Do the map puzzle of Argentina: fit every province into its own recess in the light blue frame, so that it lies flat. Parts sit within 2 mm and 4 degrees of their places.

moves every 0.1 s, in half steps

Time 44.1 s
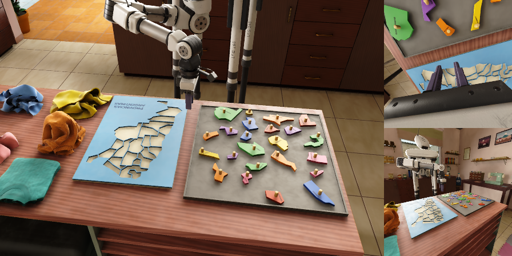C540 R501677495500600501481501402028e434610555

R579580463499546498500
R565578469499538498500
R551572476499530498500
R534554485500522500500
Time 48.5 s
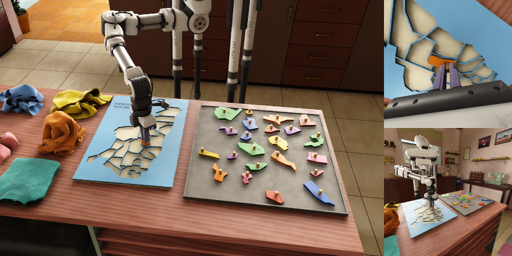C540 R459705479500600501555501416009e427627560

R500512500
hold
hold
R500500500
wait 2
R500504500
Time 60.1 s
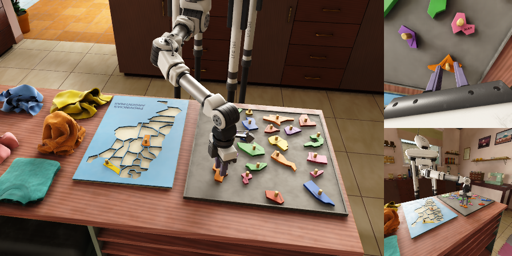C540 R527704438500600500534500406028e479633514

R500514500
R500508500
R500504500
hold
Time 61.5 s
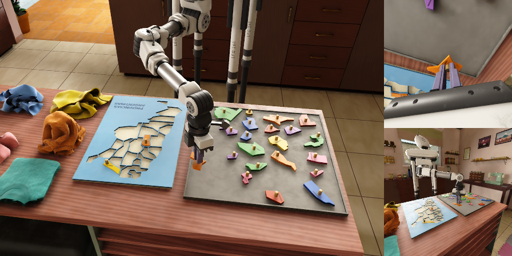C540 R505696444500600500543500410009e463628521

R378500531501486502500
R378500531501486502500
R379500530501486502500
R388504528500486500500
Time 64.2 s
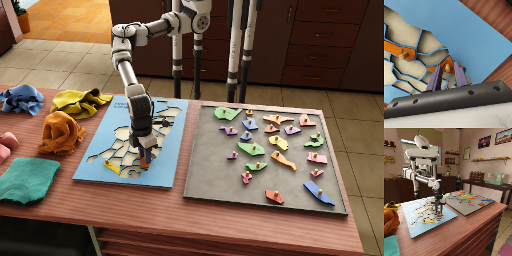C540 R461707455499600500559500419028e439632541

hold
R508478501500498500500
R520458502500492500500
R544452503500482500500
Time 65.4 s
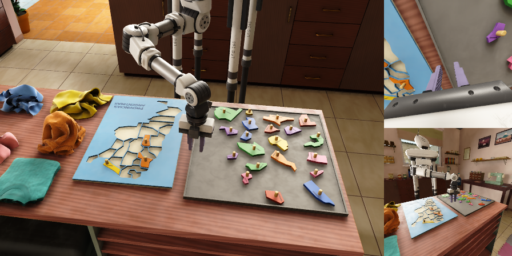C540 R506698458499600500597501475028e452627529

R623500507500446500500
R614500507502450499500
R604502507502454499500
R585508505500462500500
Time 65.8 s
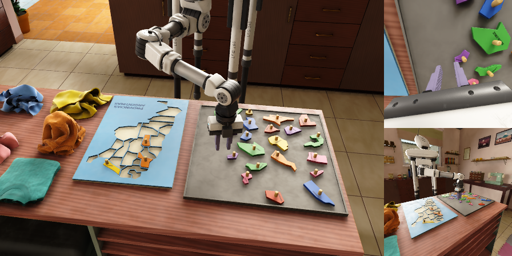C540 R532698459499600501599501515028e465628520

R566512505499470498500
R544514503499480498500
R527510501500488500500
R513506500
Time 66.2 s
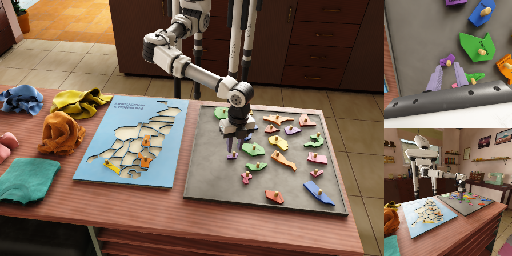C540 R541700459499600500596501528028e472630517

hold
hold
hold
R500512500
R500526500
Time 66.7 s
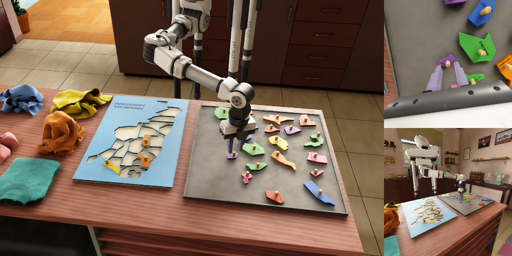C540 R541701459499600500596501528028e472631516

R500530500
R500524500499500498472
R500516500
R498508501500500500500
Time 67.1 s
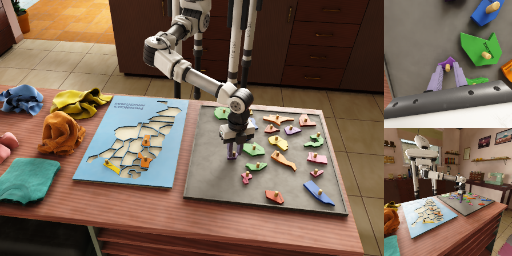C540 R541706459500600500596500528025e472633516

R500504500
hold
hold
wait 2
R493478501500504500500
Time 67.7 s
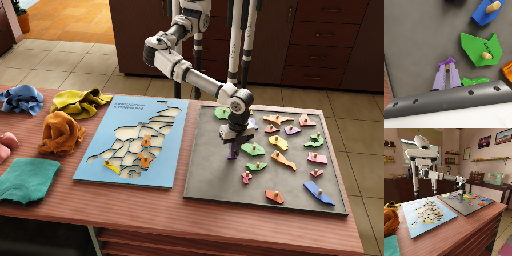C540 R541706460499600500596501528009e472633516

R482458500500512500500
R457448499502528499500
R433458501502542499500
R405474498500558500500
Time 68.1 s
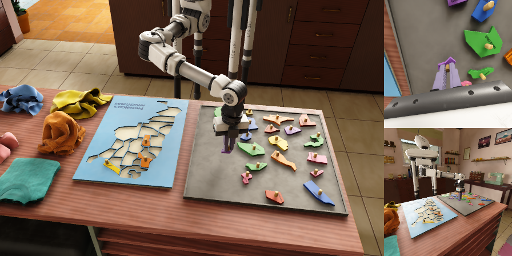C540 R533698459500600500599500510009e466628520

R388488499500570500500
R379498499503576500500
R378500500503578500500
R378500500501578502500
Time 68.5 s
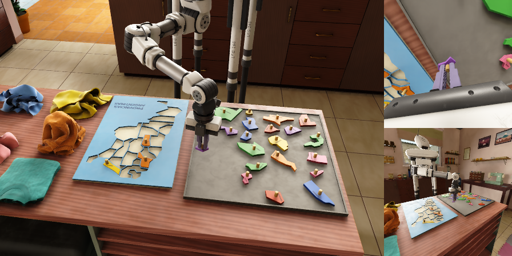C540 R512696459500600501594500466009e453626529

R378500500500578500500
R377500498500578500500
R377500498500578500500
R378500497501576502500
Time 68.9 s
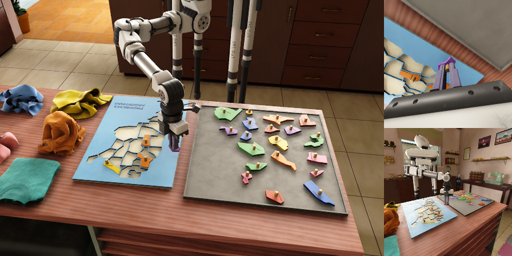C540 R484696459501600501556501417009e442625538

R379500499501576502500
R379500499500578503500
R377500498498578501500
R377500498498578501500
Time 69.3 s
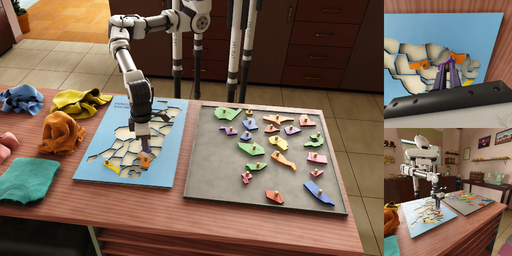C540 R462696459500600501510501401009e437625545

R379500499500576500500
R379500499501576502500
R379502499501576502500
R385506499500572503500
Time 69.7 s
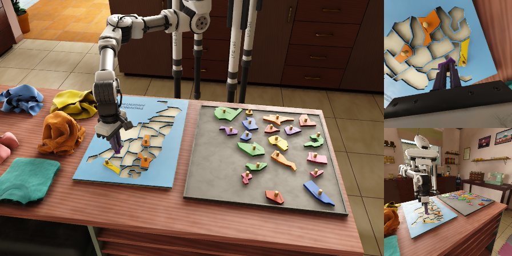C540 R434696459501600502451502413009e435626548

R398512499500566503500
R416526499500554503500
R433536498498542501500
R456534497498526501500
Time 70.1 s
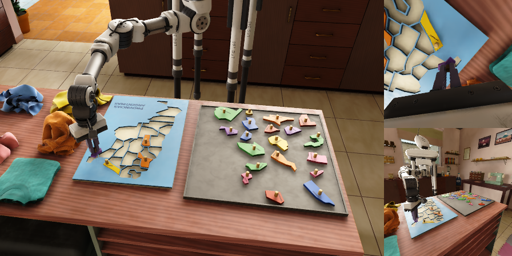C540 R416701459500600501420501440009e436631546

R473524499498516501500
R489512499
R496506501500502500500
hold
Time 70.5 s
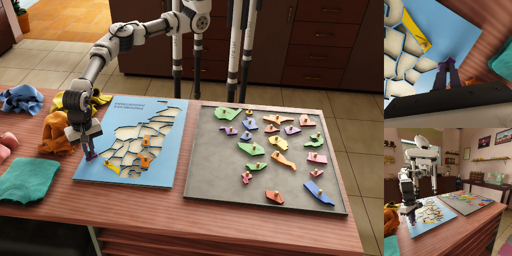C540 R412704459500600501416500446009e436633545

hold
R503502500
R503506500
R500510500
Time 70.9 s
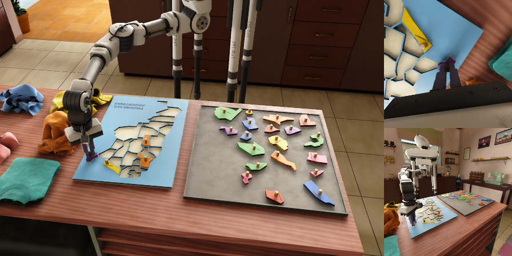C540 R412705459500600501416501446009e436633545

R500510500
hold
hold
R500500500
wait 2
R500504500
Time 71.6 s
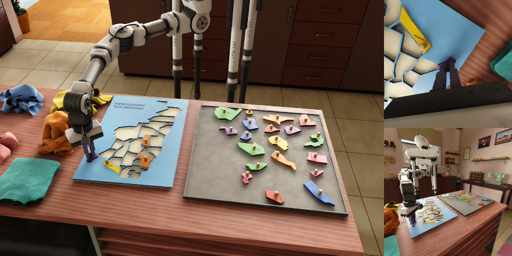C540 R412706459500600501416501446009e436634545

R500506500502500499519
hold
R500502500500500500500
hold
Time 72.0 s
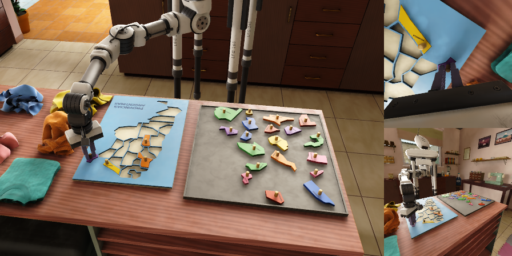C540 R412707459501600501416501446021e437635544

hold
hold
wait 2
R502478499
R506458501
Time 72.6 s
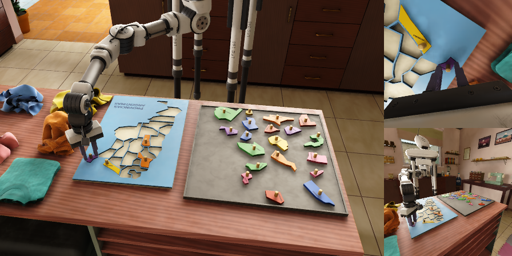C540 R412706459501600501416501446028e436634545

R521450506500504500500
R543460514500510500500
R575476521500518500500
R601490528500524500500
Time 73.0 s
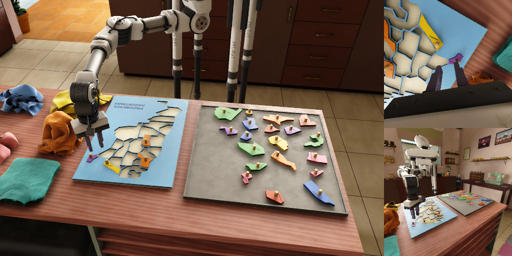C540 R421698462500600501413501451028e433627550

R619498531500528500500
R626500533502530499500
R630502535500530497500
R631502537500530497500
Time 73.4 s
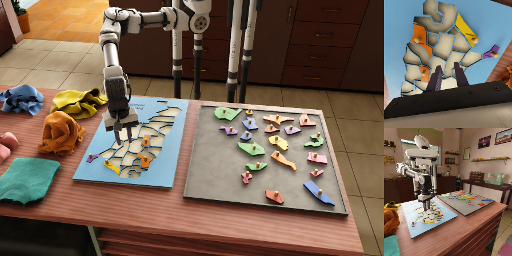C540 R446698468500600501405500470028e431621555

R631500537500530500500
R630500535500530500500
R630500535502530499500
R629502536502530499500
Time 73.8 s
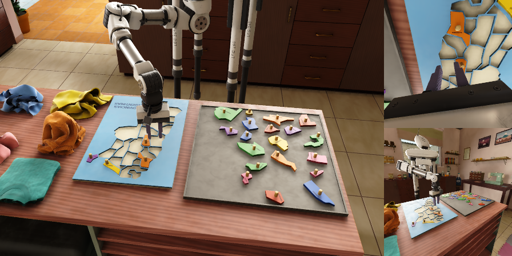C540 R472698475500600501400500491028e433616553

R629500536500530500500
R630500535500530500500
R630500535500530497500
R630500535500530497500
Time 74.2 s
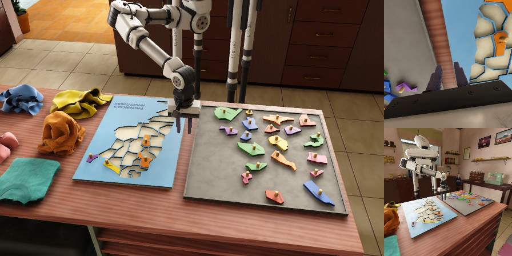C540 R499698482500600501401500512028e440612545

R627500535500532500500
R627500535500530500500
R619500534500528500500
R608502530500526500500
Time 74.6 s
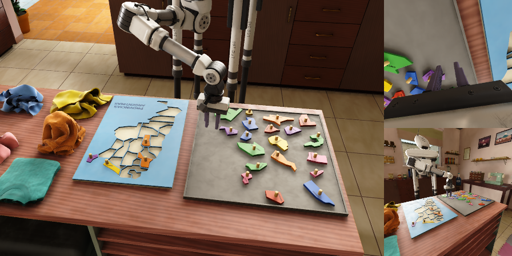C540 R522698489500600500405499530028e452610533

R587506524500522500500
R568510519500516500500
R546512514502512499500
R529512507
